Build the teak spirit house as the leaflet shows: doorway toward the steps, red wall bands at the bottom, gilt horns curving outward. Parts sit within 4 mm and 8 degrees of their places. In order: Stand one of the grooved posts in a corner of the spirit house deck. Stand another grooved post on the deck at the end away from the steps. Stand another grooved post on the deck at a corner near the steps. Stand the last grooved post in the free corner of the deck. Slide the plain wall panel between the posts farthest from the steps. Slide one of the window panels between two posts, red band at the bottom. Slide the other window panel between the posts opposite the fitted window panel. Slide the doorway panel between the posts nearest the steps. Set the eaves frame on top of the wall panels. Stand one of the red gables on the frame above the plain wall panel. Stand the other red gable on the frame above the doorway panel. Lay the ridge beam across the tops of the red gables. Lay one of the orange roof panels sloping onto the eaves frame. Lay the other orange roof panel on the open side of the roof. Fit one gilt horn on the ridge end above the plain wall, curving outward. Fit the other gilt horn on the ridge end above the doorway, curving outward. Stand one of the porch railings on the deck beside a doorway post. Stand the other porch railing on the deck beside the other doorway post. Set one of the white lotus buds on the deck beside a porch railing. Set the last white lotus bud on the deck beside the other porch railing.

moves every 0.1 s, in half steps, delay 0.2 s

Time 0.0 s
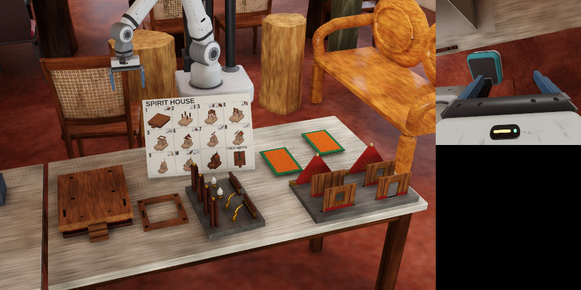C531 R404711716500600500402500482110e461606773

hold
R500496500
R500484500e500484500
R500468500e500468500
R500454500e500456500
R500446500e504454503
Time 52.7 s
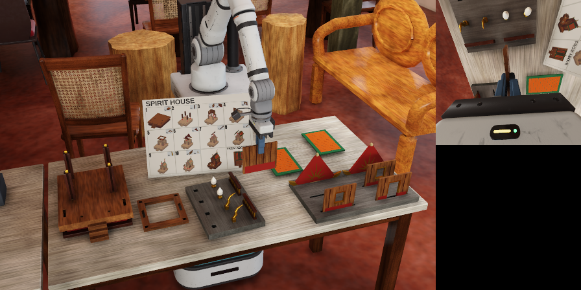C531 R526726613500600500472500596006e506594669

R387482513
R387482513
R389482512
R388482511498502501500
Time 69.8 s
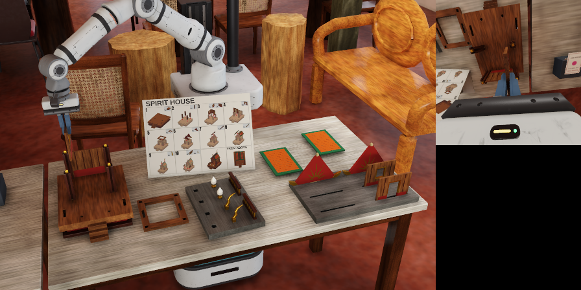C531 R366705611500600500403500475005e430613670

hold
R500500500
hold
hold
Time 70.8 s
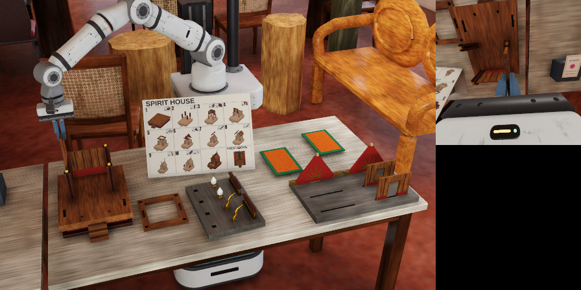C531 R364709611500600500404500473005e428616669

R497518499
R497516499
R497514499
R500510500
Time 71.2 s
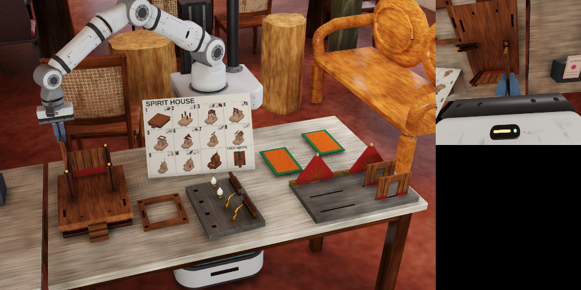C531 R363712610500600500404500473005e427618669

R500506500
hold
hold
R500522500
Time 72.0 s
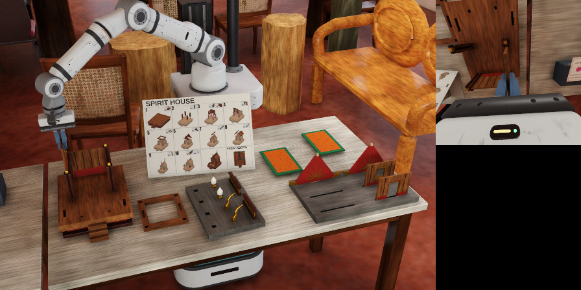C531 R363724610500600500404500473005e425622667

R500578500
R500560500
R500540500
R499520498
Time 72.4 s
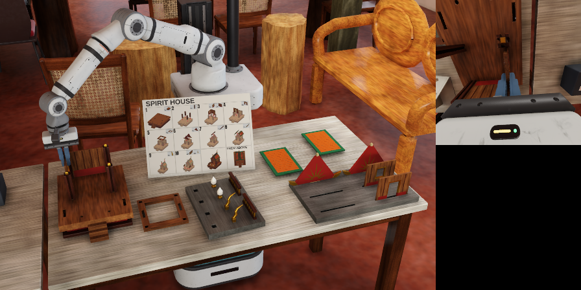C531 R363738611500600501404501473005e422630664

hold
hold
R501506497500498500514
hold
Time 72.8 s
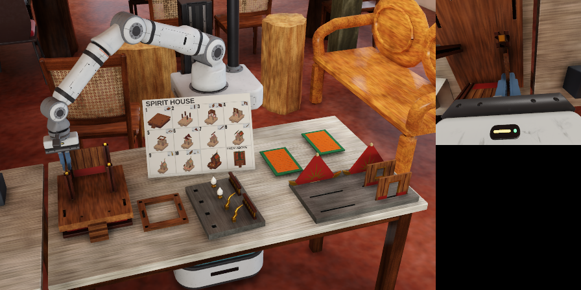C531 R363739611500600501404500473005e421631663

hold
R500500500497500499500
hold
hold
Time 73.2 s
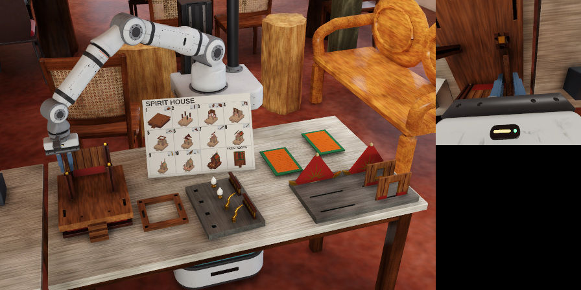C531 R363740610501600500404501473019e421632663

hold
hold
R499500503500500500481
hold
R500500500
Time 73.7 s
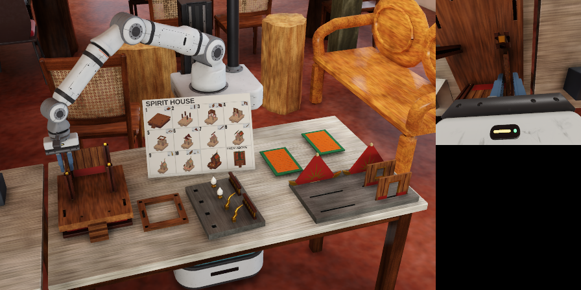C531 R363740610501600500404501472019e421631663

hold
hold
hold
hold
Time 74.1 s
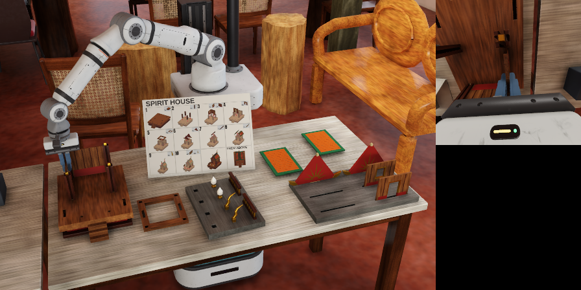C531 R363740610501600500404501473005e421631663

hold
R500494500
R502490499500498500500
R502484499
R502486499498498501500
R501486502500498500500
R499484503
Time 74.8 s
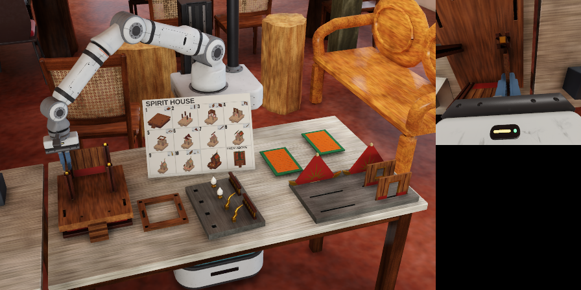C531 R363738610501600500404501472005e422630664

R498482501
R500482500
R500482500
R500482500
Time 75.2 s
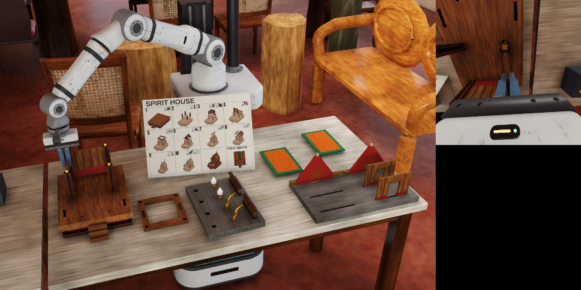C531 R363735610501600500404501471005e422628664

hold
R500496500
hold
hold
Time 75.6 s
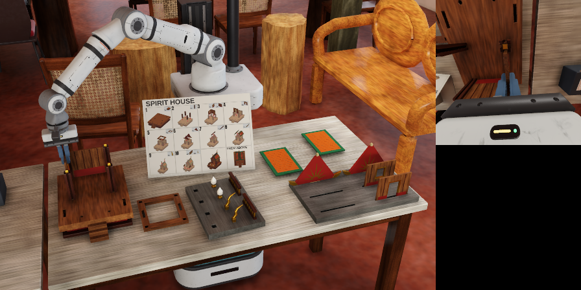C531 R363732610501600500404501471005e423627665

R501510502
R499522503
R498530501
R498528501
R500524500
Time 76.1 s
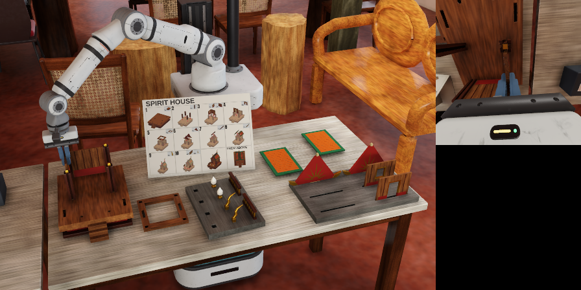C531 R363736611501600500404501471005e422629664

R499520503
R499512503
hold
R499500503
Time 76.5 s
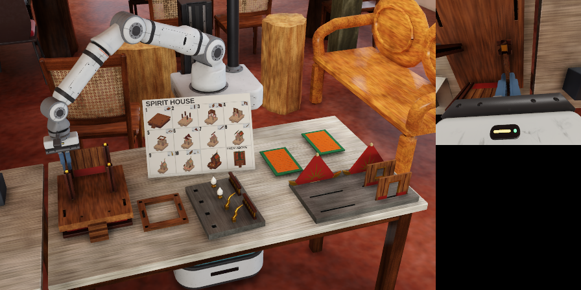C531 R363740611501600500404501471005e421631663

hold
R499500503501500502514
hold
hold
R498500501
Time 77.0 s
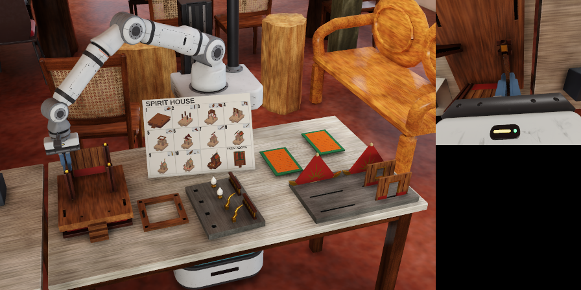C531 R363740611500600500404500471010e421631664

hold
hold
hold
R500478500
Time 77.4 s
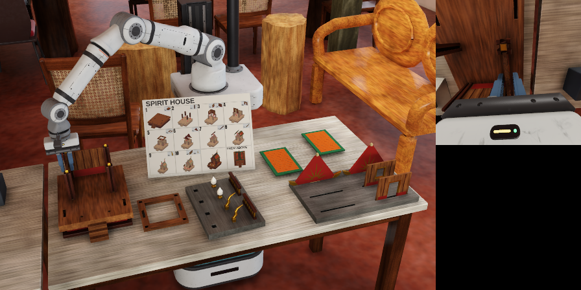C531 R363741611500600500404500471019e421631663

R500454500
R502432499
R505428502500504500500
R523438501500508500500
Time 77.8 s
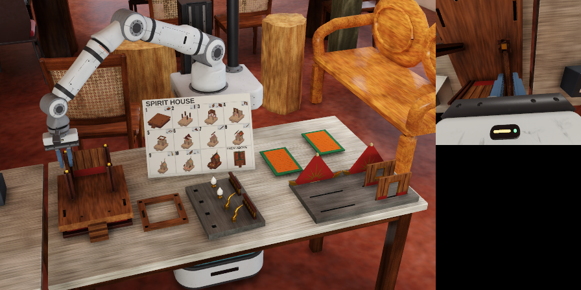C531 R363732611500600500404500471019e423627665

R547456502500510500500
R578476506500512500500
R601492507500516500500
R613500507501516497500
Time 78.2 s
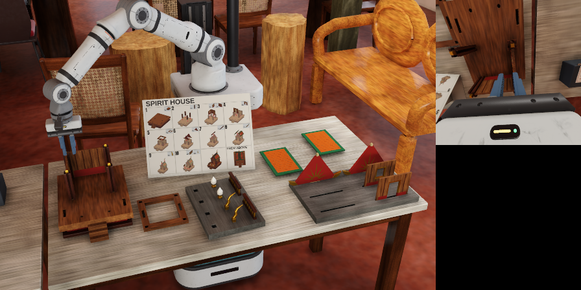C531 R372723611500600500402500478019e430616667

R615500506501516497500
R615500506500516500500
R616500508500516500500
R616500508499516498500
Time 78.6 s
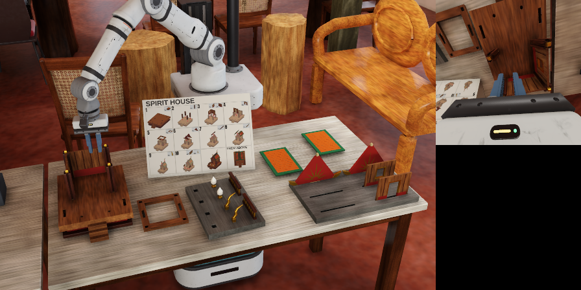C531 R399723613499600500400499491019e442605669

R614502509501516497500
R614500509502514499500
R614500509500514500500
R614500509499516498500
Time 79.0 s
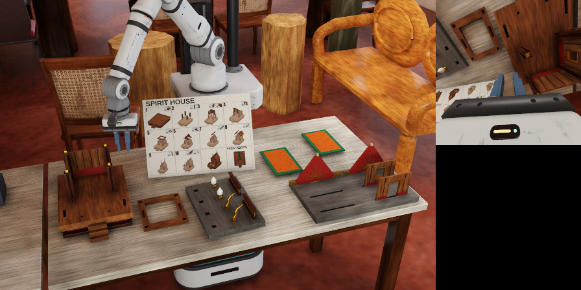C531 R423723614500600500400500502019e454598670

R613502512501516497500
R613500512502516499500
R615500511500516500500
R615500511499516498500
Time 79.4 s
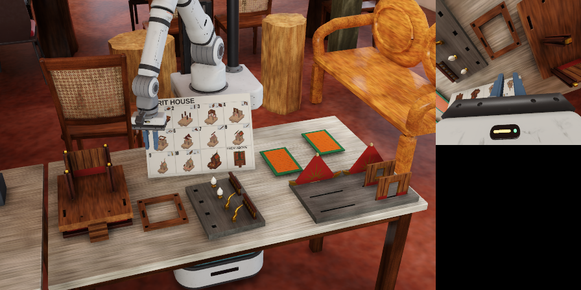C531 R444723616500600500401500513019e466593671

R614502513499514498500
R614502513501514497500
R614500513501516497500
R614500513499516498500
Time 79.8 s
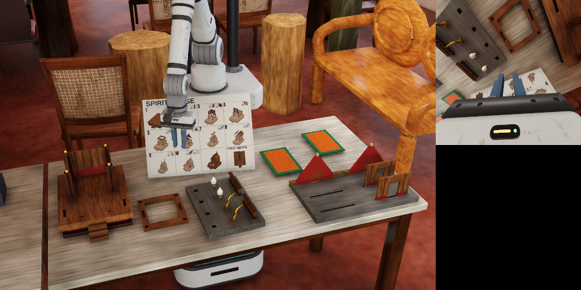C531 R468724619500600500403500524019e478589673

R614500513500516500500
R614500513500516500500
R614500513501516497500
R612500514501514497500
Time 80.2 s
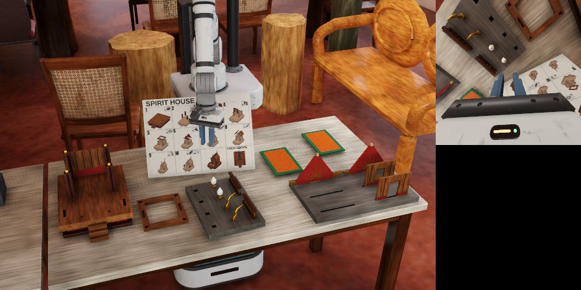C531 R492724621499600500406499535019e490588675

R613500516501514497500
R613502516499516498500
R613502516499516498500
R613500516502516499500
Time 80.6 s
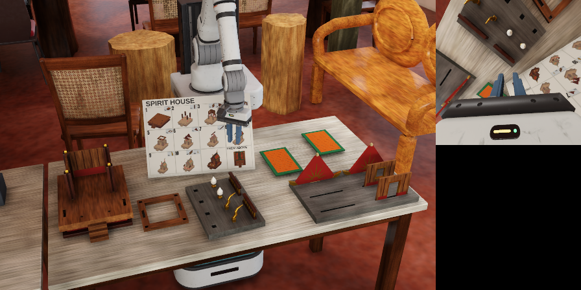C531 R518724625499600499412500547019e501588676

R615500515502516499500
R616500517501514497500
R614500518499514498500
R614500518499516498500
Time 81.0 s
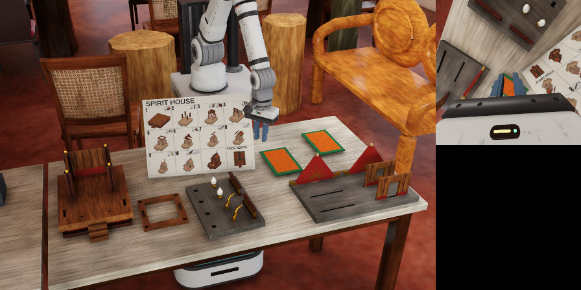C531 R539724628499600500417500555019e513590678

R614502518502516499500
R614502518502516499500
R613502521499516498500
R613500521499514498500
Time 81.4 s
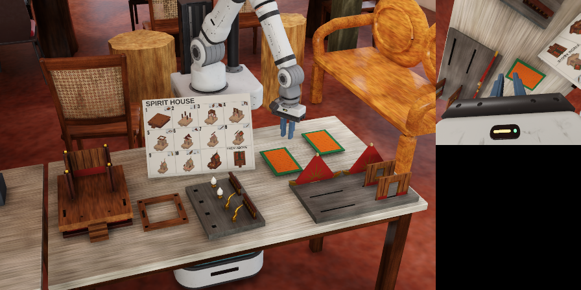C531 R563724632499600500424499565019e526594679

R613498521501514497500
R613500521502516499500
R613500523500516500500
R613500523499516498500
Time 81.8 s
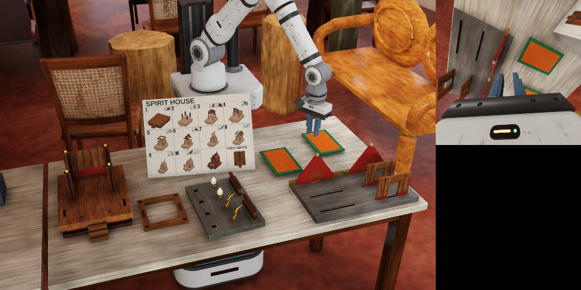C531 R587724636499600500431500573019e538600681

R611500524501516497511
R611502524502516499500
R613502523500514500500
R605504523499514498500
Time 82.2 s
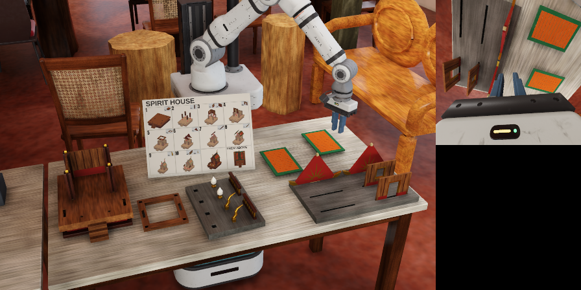C531 R610725641499600500440499580026e550609683

R592506519499512498500
R561520512501510497500
R533532507502506499500
R512524501
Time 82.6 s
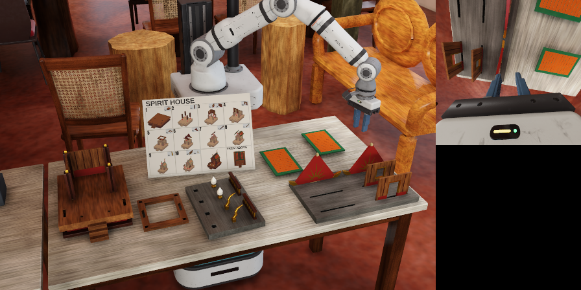C531 R629727645499600500448500585030e560619685

hold
R500498500499500498500
R498500501
hold
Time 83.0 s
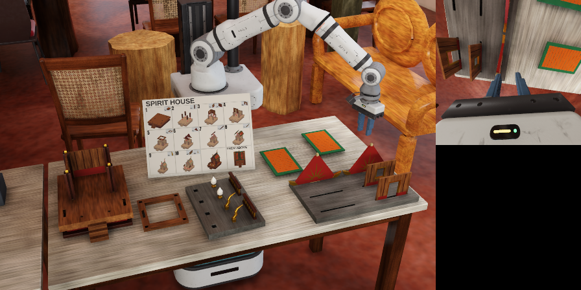C531 R631730645500600500449500586030e562622685

hold
B499500496
B498500490
B496500480
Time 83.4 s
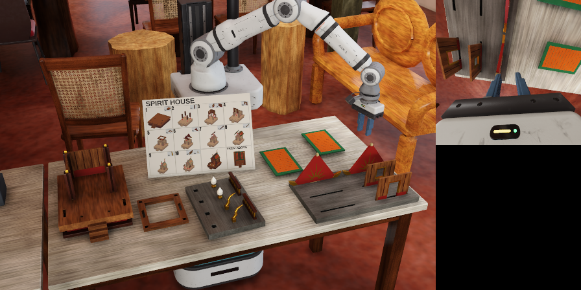C531 R630730646500600500449500586030e562621685

B494500468
R499498498 B492500457
B491499448
R499500498500502500500 B489499438
